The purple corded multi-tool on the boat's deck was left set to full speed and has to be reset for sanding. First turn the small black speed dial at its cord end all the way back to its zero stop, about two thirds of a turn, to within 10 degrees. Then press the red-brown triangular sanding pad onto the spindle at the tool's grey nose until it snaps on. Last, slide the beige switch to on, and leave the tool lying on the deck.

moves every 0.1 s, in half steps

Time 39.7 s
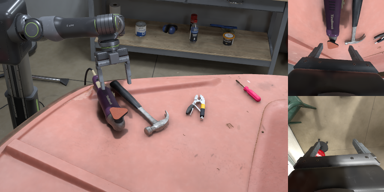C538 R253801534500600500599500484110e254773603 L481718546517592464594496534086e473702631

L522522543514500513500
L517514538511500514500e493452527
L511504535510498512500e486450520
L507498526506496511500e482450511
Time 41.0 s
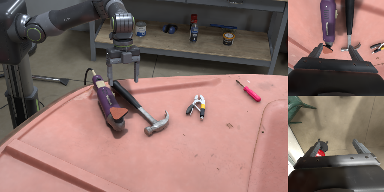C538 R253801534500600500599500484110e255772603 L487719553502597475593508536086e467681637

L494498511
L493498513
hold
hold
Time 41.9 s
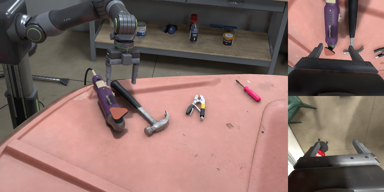C538 R253801534500600500599500484110e254772603 L484721554490597476592518535086e467681636

L470546506499502535500
L474552507498500530500
L480548508498500522500
L486532509497500514500
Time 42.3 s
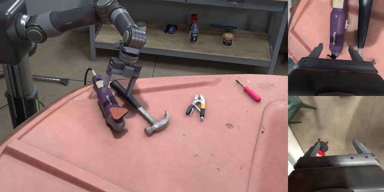C538 R253801534500600500599500484110e255772603 L480732553469592476586538534086e470688635

L490516510
L492504511500500502500
hold
L494498511
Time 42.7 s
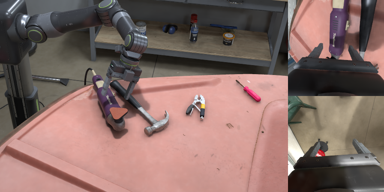C538 R253801534500600500599500484110e254772603 L479734553466591476585541533086e470689635

hold
hold
hold
hold
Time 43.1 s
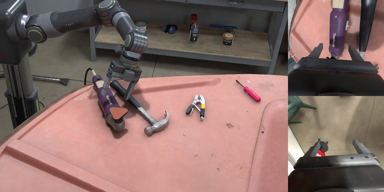C538 R253801534500600500599500484110e254772603 L479735553466591476585541533086e470689636

hold
L489516506500500500496
L485534501
L485540501
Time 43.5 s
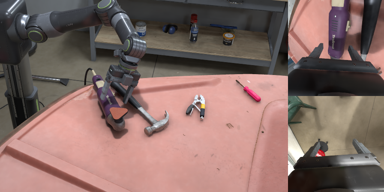C538 R253801534500600500599500484110e254772603 L478740552466591476585541533082e470688635

L486538499
L487532502
L487526504
L491512506
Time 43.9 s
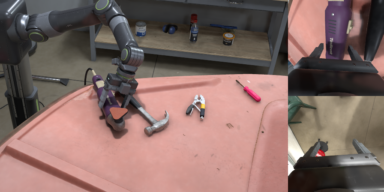C538 R253801534500600500599500484110e255772603 L476747550466591476585541533082e468686633

hold
hold
L496496509500500500460
L496496509500500500460
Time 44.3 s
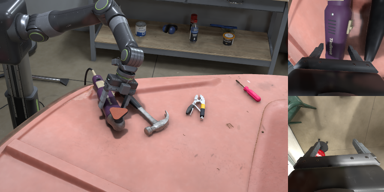C538 R253801534500600500599500484110e254773603 L476747550466591476585541533082e468686632

L494496509498500498460
L494498509498500500460
L496498509500500500460
L496498511500500500490
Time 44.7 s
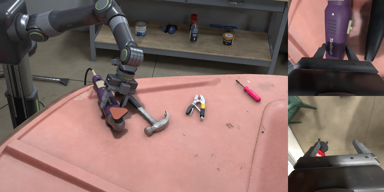C538 R253801534500600500599500484110e254772603 L476747550466591475585541533065e468686632

L496498509500500498490
L494496509504500493490
L492496509507500485500
L492496509508500481500
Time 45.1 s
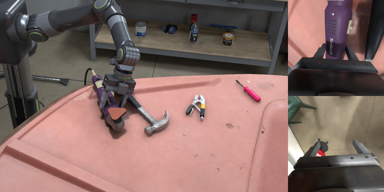C538 R253801534500600500599500484110e255772603 L475747550471593477587535533065e467685632

L494496509508500481500
L494496509508500481500
L494496509508500481500
L494496509508500481500
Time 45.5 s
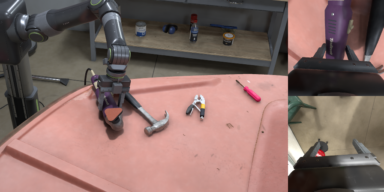C538 R253801534500600500599500484110e255772603 L474747550486598483592519534065e465680630

L494496509508500481500
L496496509508500481500
L496496509508500481500
L496498509508500481500
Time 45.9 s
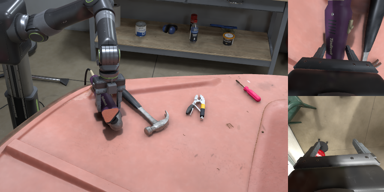C538 R253801534500600500599500484110e255773603 L474746550500599488594504534065e461675628

L496498509510500482500
L496498509509500484500
L495498507507500483500
L496498507508500481500
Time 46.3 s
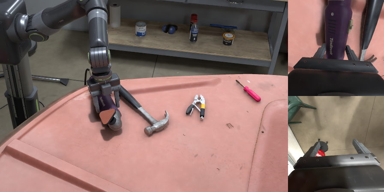C538 R253801534500600500599500484110e255773603 L473746550514599494593489534065e455670624

L496498507508500481500
L496498507508500481500
L496498507508502481500
L496498507508502481500
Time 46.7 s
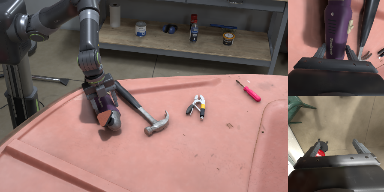C538 R253801534500600500599500484110e255773603 L472746549528596499591474533065e449666619

L496498507507502483514
hold
L498498508503500496500
hold
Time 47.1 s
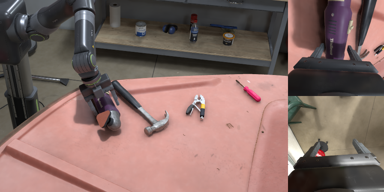C538 R253801534500600500599500484110e255773603 L472747550534594502589467532079e446665617

hold
hold
L495496505500500502500
L497498505496500507500
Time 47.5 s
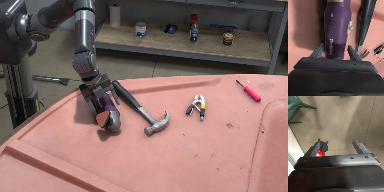C538 R253801534500600500599500484110e255773603 L472747550533594502589468532079e446665617

L499498506495500515500
R501498504 L499498506492500519500
L499498506492498519500
L497498504493498517500
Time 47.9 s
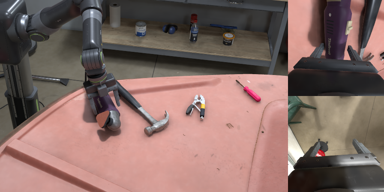C538 R253801534500600500599500484110e255773603 L472747550521598497592481534079e451667621

L495498503493500517500
L495496505492500519500
L497496505492500519500
L496498507493500517500
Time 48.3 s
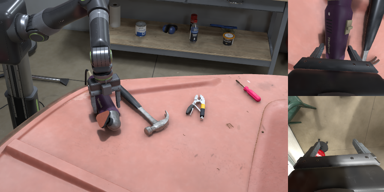C538 R253801534500600500599500484110e255773603 L472747549506599491594498534079e456671625

L496498507493498517500
L497498505492498519500
L497496505494500519500
L496496507495500517500
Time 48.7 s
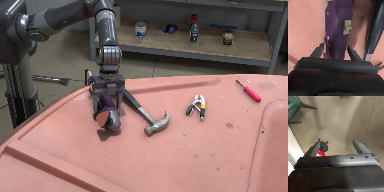C538 R253801534500600500599500484110e255773603 L472747549492599486593513535079e460675628

L496498507493498517500
L496498507492498519500
L496496507492500519500
L496496507493500517500
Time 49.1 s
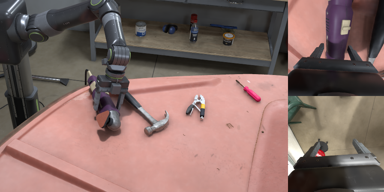C538 R253801534500600500599500484110e255773603 L472747549480596481590526534079e464680630

L496496507493498517500
L494496509492498519500
L494496509493500517500
L496498509496500509500
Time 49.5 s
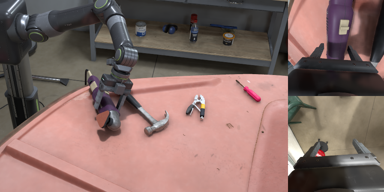C538 R253801534500600500599500484110e255773603 L472746549467591476586540533079e467685632

hold
hold
L494496509500500500460
L496496509500500500460
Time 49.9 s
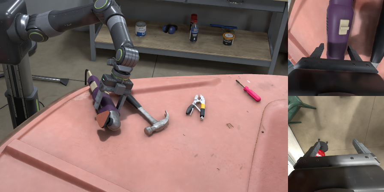C538 R253801534500600500599500484110e255773603 L472747549466591476585541533079e467685632

L496496509500500500460
hold
L496498509
L496498509500500500460
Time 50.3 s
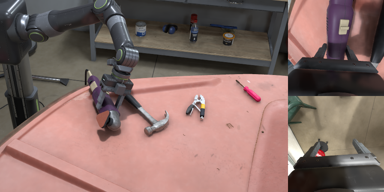C538 R253801534500600500599500484110e255773603 L472747549466591476585541533062e467685632

L496498509500500500490
L496498509498500500490
L496496509501500496490
L494496509505500485500
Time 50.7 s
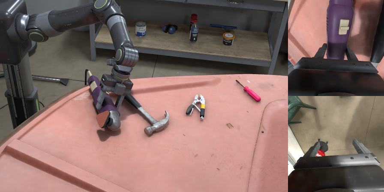C538 R253801534500600500599500484110e255773603 L472746549468592476586539533062e467685632

L492496509510502471500
L491496506513502466500
L493496507515502466500
L493498507515502466500
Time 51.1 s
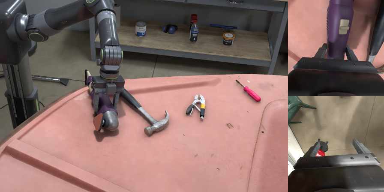C538 R253801534500600500599500484110e255773603 L470746548491599486593513535062e461676628

R499498504 L495498507513502466500
L495498507513502466500
L495500507513502466500
L495500507513502466500
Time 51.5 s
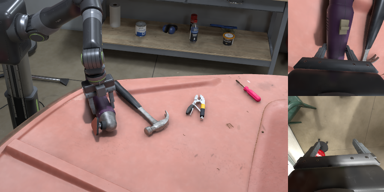C538 R253801534500600500599500484110e255773603 L469747548518598495593485534062e452668621

L495500507514502470515
L495498507510502482500
L496498507503502495500
hold
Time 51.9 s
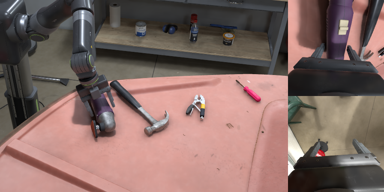C538 R253801534500600500599500484110e255773603 L469747548529596500590472533077e445664616

L499496506
R497498504
hold
hold
